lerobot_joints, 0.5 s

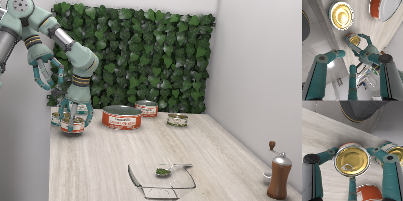R joints 149 -9 128 118 19 73 55, 346 -371 40, -2 14 -99, 83 56 6, 77, tips 0 -47 147, 39 23 146, -40 23 146. L joints 143 -7 -104 89 -46 47 44, 335 -270 170, 6 -60 -80, 90 -32 30, 44, tips 0 30 146, 25 -15 146, -26 -15 147. Torso joints 192. Camera -889 -1479 523, 82 52 -22, 55 -83 10
{"right_j1.pos": 148.8, "right_j2.pos": -8.9, "right_j3.pos": 128.2, "right_j4.pos": 118.0, "right_j5.pos": 19.3, "right_j6.pos": 72.5, "right_j7.pos": 54.7, "right_grip.pos": 54, "right_thumb_x.pos": 0.0, "right_thumb_y.pos": -47.4, "right_thumb_z.pos": 146.6, "right_index_x.pos": 39.4, "right_index_y.pos": 22.7, "right_index_z.pos": 146.3, "right_middle_x.pos": -40.0, "right_middle_y.pos": 22.9, "right_middle_z.pos": 146.3, "left_j1.pos": 142.8, "left_j2.pos": -6.8, "left_j3.pos": -103.8, "left_j4.pos": 89.1, "left_j5.pos": -45.7, "left_j6.pos": 46.6, "left_j7.pos": 44.3, "left_grip.pos": 31, "left_thumb_x.pos": 0.0, "left_thumb_y.pos": 30.0, "left_thumb_z.pos": 146.5, "left_index_x.pos": 25.4, "left_index_y.pos": -14.6, "left_index_z.pos": 146.1, "left_middle_x.pos": -25.9, "left_middle_y.pos": -15.0, "left_middle_z.pos": 146.8, "t1.pos": 192.4}

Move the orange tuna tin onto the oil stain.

{"right_j1.pos": 149.1, "right_j2.pos": -10.1, "right_j3.pos": 131.4, "right_j4.pos": 121.9, "right_j5.pos": 22.6, "right_j6.pos": 68.2, "right_j7.pos": 55.7, "right_grip.pos": 43, "right_thumb_x.pos": 0.0, "right_thumb_y.pos": -30.8, "right_thumb_z.pos": 143.7, "right_index_x.pos": 17.2, "right_index_y.pos": 10.3, "right_index_z.pos": 140.5, "right_middle_x.pos": -18.0, "right_middle_y.pos": 10.7, "right_middle_z.pos": 140.5, "left_j1.pos": 142.8, "left_j2.pos": -6.8, "left_j3.pos": -103.8, "left_j4.pos": 89.2, "left_j5.pos": -45.7, "left_j6.pos": 46.5, "left_j7.pos": 44.4, "left_grip.pos": 31, "left_thumb_x.pos": 0.0, "left_thumb_y.pos": 29.7, "left_thumb_z.pos": 146.7, "left_index_x.pos": 25.8, "left_index_y.pos": -14.7, "left_index_z.pos": 146.2, "left_middle_x.pos": -25.5, "left_middle_y.pos": -14.7, "left_middle_z.pos": 146.2, "t1.pos": 193.0}
